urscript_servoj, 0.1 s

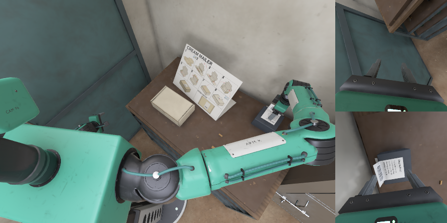R joints 86 70 -124 58 111 -59 106, 521 -731 146, -2 0 -100, -84 54 2, 86. L joints -22 38 -26 131 -17 -66 -30, 392 271 111, 69 12 -71, -70 -14 -70, 59. Torso joints 866. Base. Camera 55 -333 1004, 42 19 -88, 16 -98 -14
servoj([1.5066, 1.2154, -2.1637, 1.0163, 1.9300, -1.0298, 1.8493]) # right
rq_move(55) # right
servoj([-0.3853, 0.6600, -0.4552, 2.2936, -0.2964, -1.1558, -0.5251]) # left
rq_move(118) # left
set_torso([0.866])
set_base([0.000, 0.000, 0.0000])

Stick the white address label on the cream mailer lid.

servoj([1.4968, 1.1941, -2.1551, 0.9757, 1.9397, -1.0415, 1.8325]) # right
rq_move(127) # right
servoj([-0.3842, 0.6598, -0.4553, 2.2930, -0.2956, -1.1561, -0.5256]) # left
set_base([0.000, 0.000, -0.0001])
